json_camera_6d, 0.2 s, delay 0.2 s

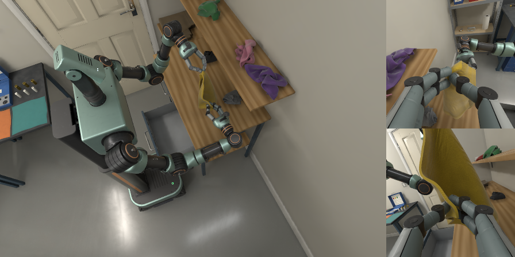R 89 -120 1190, -51 -76 39, 84 -35 42, 0, tips 0 -8 146, 12 4 148, -12 7 147. L 43 -290 1087, 61 78 13, -79 61 2, 0, tips 0 6 145, 12 -6 146, -12 -7 146. Base. Camera 2148, -6 -44 -90
{"right": {"position": [0.089, -0.120, 1.190], "rotation": [0.181, -0.542, -0.821, 0.839, -0.351, 0.416], "gripper": 0.000, "thumb": [0.000, -0.008, 0.146], "index": [0.012, 0.004, 0.148], "middle": [-0.012, 0.007, 0.147]}, "left": {"position": [0.043, -0.290, 1.087], "rotation": [0.062, 0.112, -0.992, -0.792, 0.610, 0.019], "gripper": 0.000, "thumb": [0.000, 0.006, 0.145], "index": [0.012, -0.006, 0.146], "middle": [-0.012, -0.007, 0.146]}, "base": [0.000, 0.000, 0.000]}

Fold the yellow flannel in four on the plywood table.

{"right": {"position": [0.112, -0.101, 1.179], "rotation": [0.037, -0.650, -0.759, 0.901, -0.306, 0.306], "gripper": 0.000, "thumb": [0.000, 0.018, 0.132], "index": [0.012, -0.016, 0.137], "middle": [-0.012, -0.012, 0.138]}, "left": {"position": [0.052, -0.286, 1.119], "rotation": [0.096, 0.140, -0.985, -0.808, 0.589, 0.005], "gripper": 0.000, "thumb": [0.000, -0.016, 0.132], "index": [0.012, 0.010, 0.138], "middle": [-0.012, 0.010, 0.138]}, "base": [0.000, 0.000, 0.000]}
